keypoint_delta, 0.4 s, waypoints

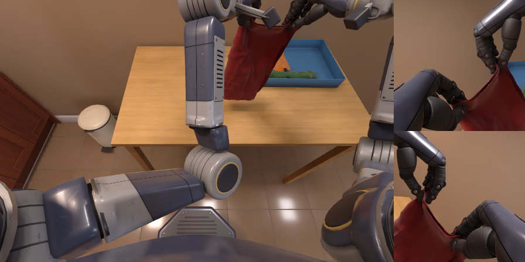R 247 260 483, -28 86 42, -47 -50 72, 0, tips 15 40 126, 22 51 126, 5 49 127, -12 47 122, -28 49 109. L 134 258 482, 27 87 42, -47 50 -73, 0, tips 16 -45 122, 23 -57 125, 4 -57 125, -13 -52 122, -28 -54 109. Base. Head 0 60. Camera 1521, 0 87 50, 100 0 0

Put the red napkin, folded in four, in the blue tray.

R498500499501499500501499500t504533485i498481492m499489495l500501500 L497500499t503481491i498514494m500507497r500500500 B515475500
